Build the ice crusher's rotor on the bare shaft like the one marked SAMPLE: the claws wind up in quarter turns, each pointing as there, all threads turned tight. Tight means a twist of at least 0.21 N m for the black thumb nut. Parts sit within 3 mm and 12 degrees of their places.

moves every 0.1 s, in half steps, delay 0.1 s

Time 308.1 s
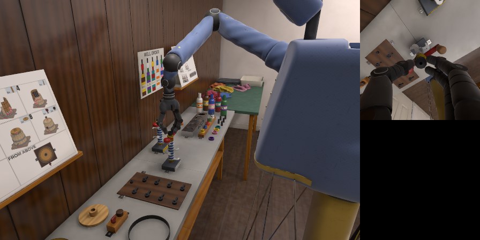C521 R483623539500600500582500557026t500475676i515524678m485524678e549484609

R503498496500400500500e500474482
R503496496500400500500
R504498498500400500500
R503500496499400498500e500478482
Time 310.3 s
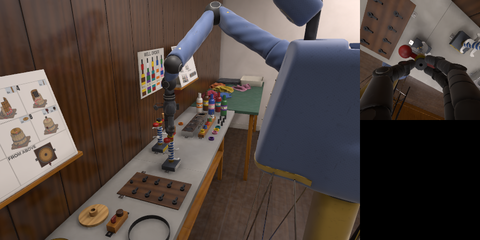C521 R483625539500600500494500600020t500478676i515521677m485521678e548477603

R500498496502600499500
R499496498501600502500
R499498498501600502500e501530522
R501496497500600500500
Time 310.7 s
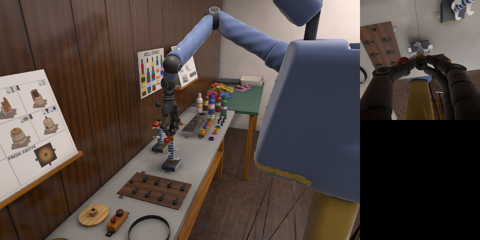C521 R483625539500600500562500578019t500478676i515520677m485520677e548483607

R501496497500600500500
R501498497500602500500e500530518
R502496499502602499500
R501496497502602499500
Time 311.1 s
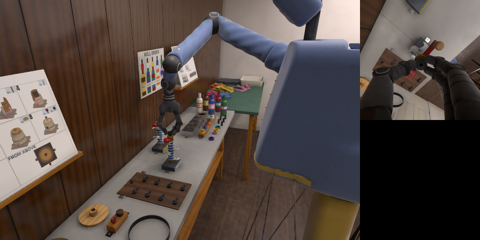C521 R482625540500600500599500517019t500478676i515520677m485520677e548488611

R501496497501600502500e501528517
R502496499501600502500
R503496496500600500500
R501496497500602500500e501530515
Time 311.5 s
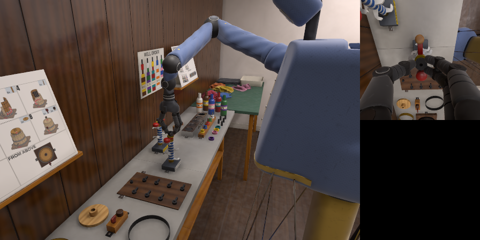C521 R483625540500600500585500447019t500478676i515520677m485520677e548494614

R501498497500600500500
R503496496500600500500
R503496496500600500500e502526513
R503498496500602500500
